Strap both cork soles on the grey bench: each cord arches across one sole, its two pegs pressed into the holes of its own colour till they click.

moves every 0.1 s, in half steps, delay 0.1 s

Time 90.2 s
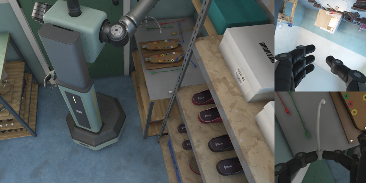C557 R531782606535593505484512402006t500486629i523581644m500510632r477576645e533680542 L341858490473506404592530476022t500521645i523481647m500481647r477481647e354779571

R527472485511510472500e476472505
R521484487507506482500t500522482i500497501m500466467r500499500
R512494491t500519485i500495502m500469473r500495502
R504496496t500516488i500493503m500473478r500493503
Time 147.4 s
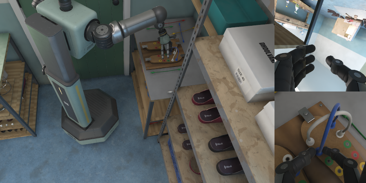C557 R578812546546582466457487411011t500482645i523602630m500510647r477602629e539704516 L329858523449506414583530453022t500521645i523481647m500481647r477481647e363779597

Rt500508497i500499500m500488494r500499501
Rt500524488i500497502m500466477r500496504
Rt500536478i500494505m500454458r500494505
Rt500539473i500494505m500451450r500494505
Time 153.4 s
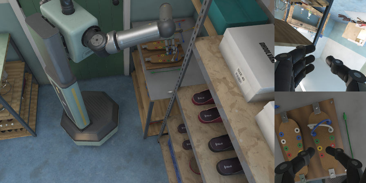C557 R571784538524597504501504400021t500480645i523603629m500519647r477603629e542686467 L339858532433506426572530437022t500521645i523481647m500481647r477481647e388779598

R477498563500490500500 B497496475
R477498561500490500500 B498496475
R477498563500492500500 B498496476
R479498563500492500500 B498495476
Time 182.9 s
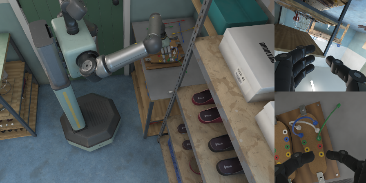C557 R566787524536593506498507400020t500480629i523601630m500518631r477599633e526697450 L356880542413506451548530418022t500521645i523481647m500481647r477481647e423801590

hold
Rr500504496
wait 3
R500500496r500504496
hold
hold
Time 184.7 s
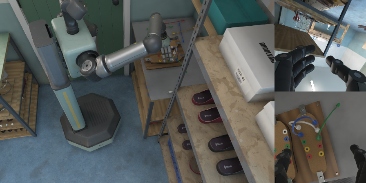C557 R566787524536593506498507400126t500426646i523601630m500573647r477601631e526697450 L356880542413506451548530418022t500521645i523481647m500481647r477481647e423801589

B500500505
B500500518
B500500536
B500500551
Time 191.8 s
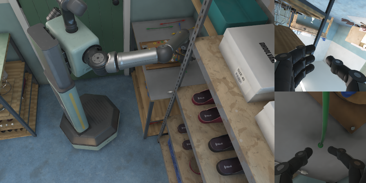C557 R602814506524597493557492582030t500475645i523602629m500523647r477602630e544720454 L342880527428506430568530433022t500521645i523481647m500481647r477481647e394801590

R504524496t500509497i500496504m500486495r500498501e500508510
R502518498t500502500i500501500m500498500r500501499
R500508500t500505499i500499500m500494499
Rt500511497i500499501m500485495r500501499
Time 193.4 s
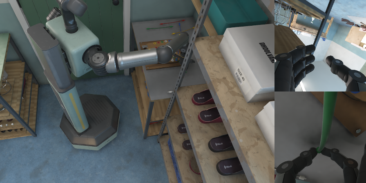C557 R603819505524597493556492582005t500486643i523592638m500509644r477594636e544722455 L342880527428506430568530433022t500521645i523481647m500481647r477481647e394801590

Ri500496503r500494504
Ri500495503r500494504
R498496500i500494504r500495503
R496478510500496500500i500498501
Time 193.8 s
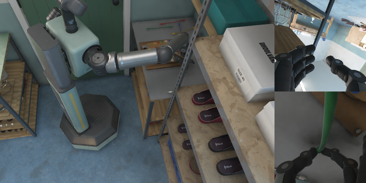C557 R603818505524597493556492582005t500486643i523587641m500509644r477587641e544722455 L342880527428506430568530433022t500521645i523481647m500481647r477481647e394801590

R493454524498488500500i500498501r500497501
R488430542494474500500r500497501
R484416553490460500500i500498501r500497502
R482416557484446499500i500498501r500495502
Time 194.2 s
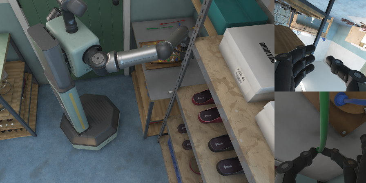C557 R602805514525597494540495592005t500486643i523585642m500509644r477583643e542715460 L342880527428506430568530433022t500521645i523481647m500481647r477481647e394801590

R480424555482438499500
R480436551480434497500t500523488i500498501r500498501e476456547
R476444549480430495500i500498501r500498501e476456541
R472454543480430495500
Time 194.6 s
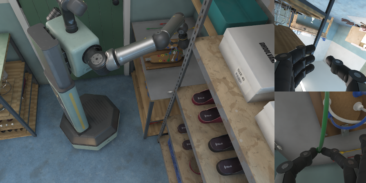C557 R598791525530595493491510599005t500486643i523583643m500509644r477580644e538705469 L342880527428506430568530433022t500521645i523481647m500481647r477481647e394801590

R470466537480430495500
R468474535478428495500
R465482531478428493500
R463488526480430493500e488472501
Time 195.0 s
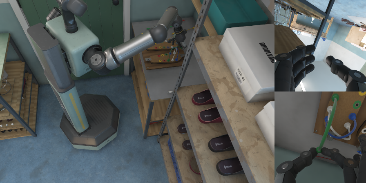C557 R591785533537593496443526578005t500486643i523582644m500509644r477578645e534698471 L342880527428506430568530433022t500521645i523481647m500481647r477481647e394801590

R463494522478430493500e486472499
R463500518478430493500e496490496
R463506516476430491500e502500494
R465510513472430491500e502502498
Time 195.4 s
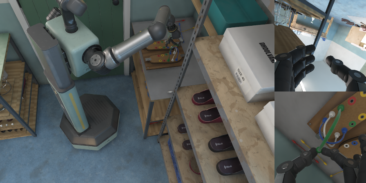C557 R584785538542591501417538540005t500486643i523582644m500509644r477578645e533694470 L342880527428506430568530433022t500521645i523481647m500481647r477481647e394801590

R467512513472432491500e502506504
R468518511468432491500
R470520511464436490500
R470522511458440494500
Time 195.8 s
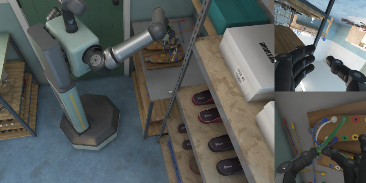C557 R577789541547588503414547478005t500486643i523582644m500509644r477578645e532694472 L342880527428506430568530433022t500521645i523481647m500481647r477481647e394801590

R472528511454442496500e486514553
R476532509450446500500e483526565
R478536507446450502500
R480536509444456506500
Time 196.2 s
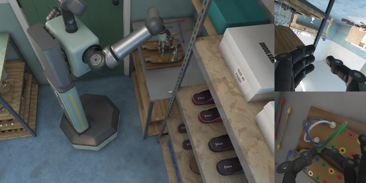C557 R572796543549587490434529431005t500486643i523582644m500509644r477578645e527697486 L342880527428506430568530433022t500521645i523481647m500481647r477481647e394801590

R482540511444460508500
R486540509452468510500
R490540506460476510500
R494532502474484507500
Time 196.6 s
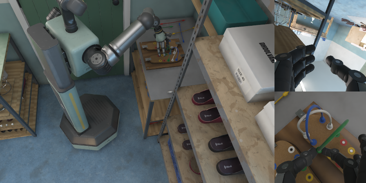C557 R569805545547583470453495412005t500486643i523582644m500509644r477578645e518707505 L342880527428506430568530433022t500521645i523481647m500481647r477481647e394801590

R496526502486490505500
R498514498494496502500t500521489i500498501m500469481r500499500
Rt500516493i500497501m500477488r500497501
R500498496500500500500t500510497m500485494r500497501
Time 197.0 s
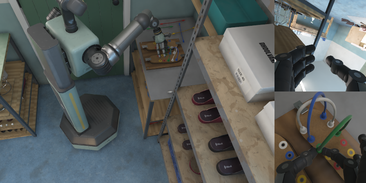C557 R568809546547582466457488410006t500486643i523581644m500509644r477577645e515712509 L342880527428506430568530433022t500521645i523481647m500481647r477481647e394801590

Rt500509497i500498501m500485494r500499500
Ri500498501m500485493
Rt500510496r500501499
hold
R500498496
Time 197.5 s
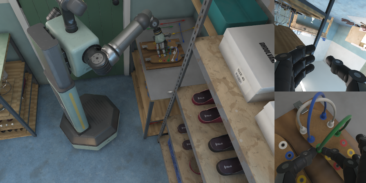C557 R568809546547582466457488410007t500485644i523578646m500509645r477576645e515712509 L342880527428506430568530433022t500521645i523481647m500481647r477481647e394801590

R500498494
hold
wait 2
R502500496t500514494i500500499m500480490r500501500
R504504494m500479489
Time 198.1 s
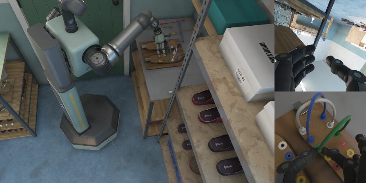C557 R568809545547582466457488410007t500485644i523577646m500509645r477577645e516712508 L342880527428506430568530433022t500521645i523481647m500481647r477481647e394801590

R504508492t500515494m500478489
R504508490i500501500
R504508492
R502508494
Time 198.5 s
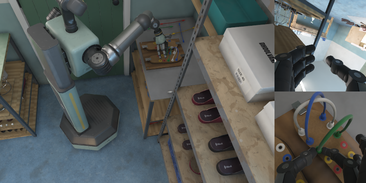C557 R569811544547582466457488410006t500485644i523578645m500509645r477577645e516713508 L342880527428506430568530433022t500521645i523481647m500481647r477481647e394801590

R500508496
R498508498
R498508498
R498508498t500517492m500477487
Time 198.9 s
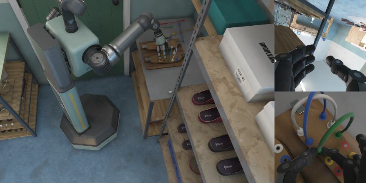C557 R569812544547582466457488410006t500485644i523578645m500509645r477577645e517714508 L342880527428506430568530433022t500521645i523481647m500481647r477481647e394801590

R500512498t500520490m500472483
R500516496t500524488m500467479
R500518496t500526486m500463475
R502500498t500529483m500460470
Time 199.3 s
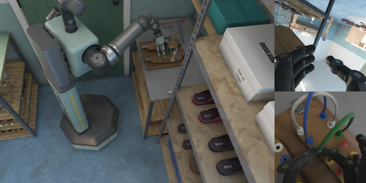C557 R569814544547582466457488410000t500490642i523578645m500502642r477577645e516715509 L342880527428506430568530433022t500521645i523481647m500481647r477481647e394801590

R504490496t500527483m500465472
hold
hold
hold
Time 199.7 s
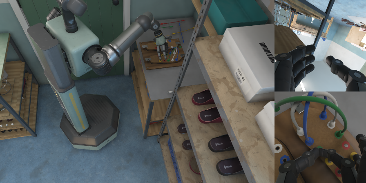C557 R570813544547582466457488410000t500491642i523578645m500502642r477577645e517714508 L342880527428506430568530433022t500521645i523481647m500481647r477481647e394801590

hold
Rt500527482m500463469
Rt500493503i500503498m500509505r500503499
Rt500496503i500525484m500506505r500525484
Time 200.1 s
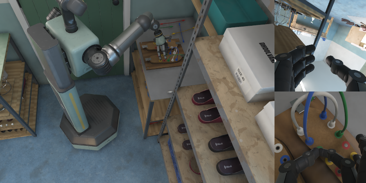C557 R570813544547582466457488410000t500491642i523578645m500502642r477578645e517714508 L342880527428506430568530433022t500521645i523481647m500481647r477481647e394801590

R498494496t500491503m500514505r500520488
R498474494502500500500t500491501m500514502r500517489
R496448492504500500500r500509493
R496420490508498502500t500495500
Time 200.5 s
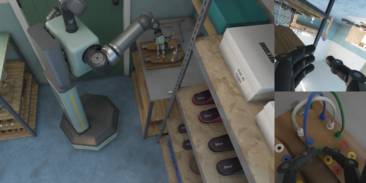C557 R569808543547582468457489410017t500482645i523602630m500516647r477600632e517710506 L342880527428506430568530433022t500521645i523481647m500481647r477481647e394801590

R497400486510498502500
R497388484510498502500
R495388486508496502500
R495390486506494502500t500501500m500499500
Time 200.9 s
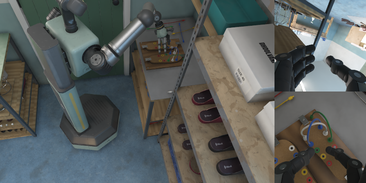C557 R569785541546585475460494409022t500480645i523603629m500519647r477603629e519693494 L342880527428506430568530433022t500521645i523481647m500481647r477481647e394801590

R495394478504490504500e482426451
R496424458504476508500e495428426
R497462440504464510500
R497518430512460511500
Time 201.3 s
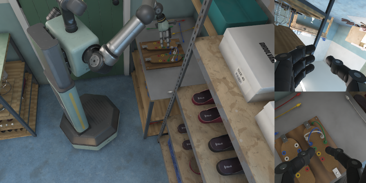C557 R568769534545588485476496403020t500480645i523603629m500518647r477603629e519678477 L342880527428506430568530433022t500521645i523481647m500481647r477481647e394801590

R499560438517464513500e568524369
R496572458515476513500e568556399
R495564476512486509500e551558436
R494546490508492506500e529540467
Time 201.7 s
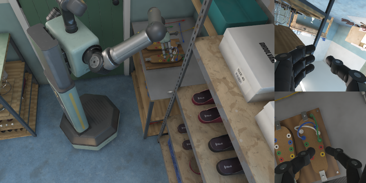C557 R567783524539592503495506400020t500481645i523603629m500518647r477603629e532686454 L342880526428506430568530433022t500521645i523481647m500481647r477481647e394801589

R492528496504496504500e519530483
R496512496
R498504496
hold
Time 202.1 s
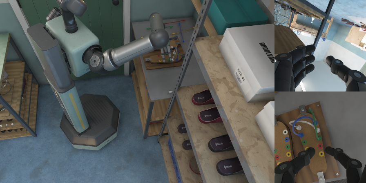C557 R566787524537593506497507400020t500481645i523603629m500518647r477603629e534690452 L342880527428506430568530433022t500521645i523481647m500481647r477481647e394801590

hold
hold
hold
R498498500
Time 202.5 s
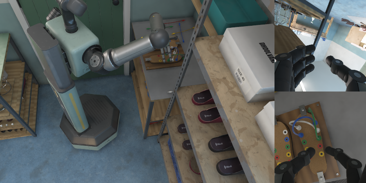C557 R566787524537593506497507400020t500481645i523603629m500518647r477603629e534690452 L342880527428506430568530433022t500521645i523481647m500481647r477481647e394801590

hold
hold
R502498500
R522494511498500502500t500503500m500496500
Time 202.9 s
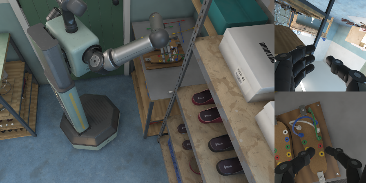C557 R566787524537593505497507400020t500481645i523603629m500518647r477603629e534690452 L342880527428506430568530433022t500521645i523481647m500481647r477481647e394801590

R545488522496500504500t500504499m500493498r500499501
R574486537492502504500t500516494i500497502m500475489r500497503
R592486546490502502500t500501500i500500499m500499500r500500499
R586500544492500506500t500506498i500499501m500491497r500499500
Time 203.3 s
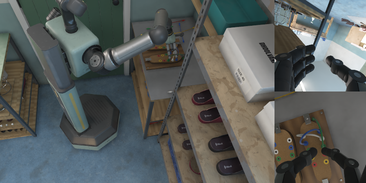C557 R581784531535594500496501400000t500489642i523600631m500504642r477601631e533692465 L342880527428506430568530433022t500521645i523481647m500481647r477481647e394801590

R571514533493500512500t500496503i500502498m500510505r500502498e488536590
R563522527493502514500t500497502m500507503r500502498e482546601
R549534522493502516500r500502498e486576595
R535552518495500516500r500504496
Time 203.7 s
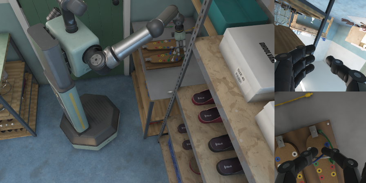C557 R595790538524597494496495400009t500486645i523602629m500512646r477599633e531703485 L342880527428506430568530433022t500521645i523481647m500481647r477481647e394801590

R522552509497500512500r500503498
R512536505r500503498e490558540
R502516498r500504496e497532516
Rr500502498e500516506
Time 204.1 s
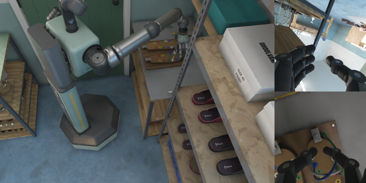C557 R598799540518598492496493400011t500485645i523602629m500513647r477601631e529716494 L342880527428506430568530433022t500521645i523481647m500481647r477481647e394801590

Rr500503497
R498500496
hold
R500514496500502500500r500503498
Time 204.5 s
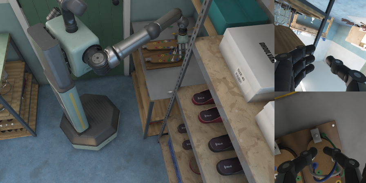C557 R598799540519598492496493400011t500485645i523602629m500513647r477600631e529716494 L342880527428506430568530433022t500521645i523481647m500481647r477481647e394801590

R500534496
R498546496
R500544494
R503530476
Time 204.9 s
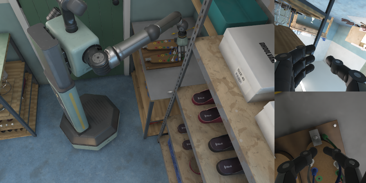C557 R598808539519598492495493400011t500485645i523602629m500513647r477602629e530721495 L342880527428506430568530433022t500521645i523481647m500481647r477481647e394801590

R504514454
R507502440
R507502438e531492437
R498504442e527492439
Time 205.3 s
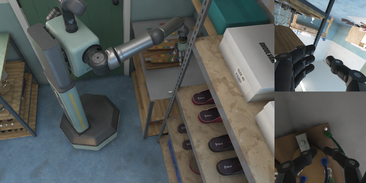C557 R600810529519598493495493400011t500485645i523602629m500513647r477603629e537718481 L342880527428506430568530433022t500521645i523481647m500481647r477481647e394801590

R486506447
R480504449
R478504449
R474502457
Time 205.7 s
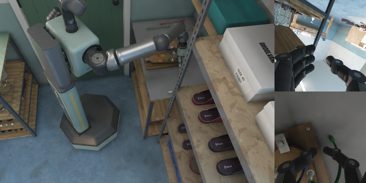C557 R597811517519598493495493400011t500485645i523602629m500513647r477603629e541714467 L342880527428506430568530433022t500521645i523481647m500481647r477481647e394801590

R467502469
R463502474
R463502476
R465502474
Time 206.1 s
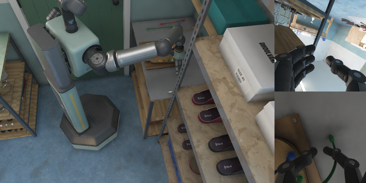C557 R589812511519598493495493400011t500485645i523602629m500513647r477603629e542712457 L342880527428506430568530433022t500521645i523481647m500481647r477481647e394801590

R463500476
R455502482
R448502492
R444502496
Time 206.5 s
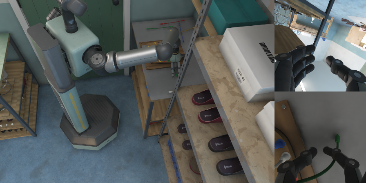C557 R580813508519598493495494400011t500485645i523602629m500513647r477603629e543711450 L342880527428506430568530433022t500521645i523481647m500481647r477481647e394801590

R446500498
R462488498
R484474497
R496458498t500499500e492470502
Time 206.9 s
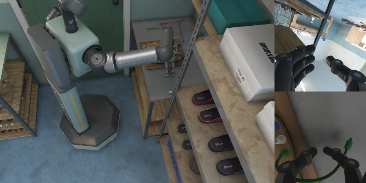C557 R573812508519598493495494400011t500485645i523602629m500513647r477603629e543711448 L342880527428506430568530433022t500521645i523481647m500481647r477481647e394801590

R498448500e488460503
R498460500e492476502
R498484498
hold
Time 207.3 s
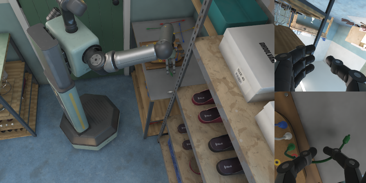C557 R572803508519598493495494400012t500484645i523602629m500513647r477603629e541704447 L342880527428506430568530433022t500521645i523481647m500481647r477481647e394801590

hold
R498498500
hold
hold
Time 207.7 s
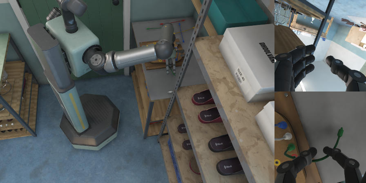C557 R573803508518598493495493400012t500484645i523602629m500513647r477603629e541704447 L342880527428506430568530433022t500521645i523481647m500481647r477481647e394801590

hold
hold
hold
R496474500t500497500m500503500
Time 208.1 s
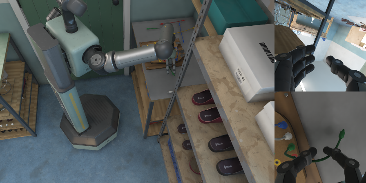C557 R573803508518598493495493400012t500484645i523602629m500513647r477603629e541704447 L342880527428506430568530433022t500521645i523481647m500481647r477481647e394801590

R494448504502500496500t500496500m500505500
R487428523507498488500m500504500
R478422543513498483500
R474444557515498481500
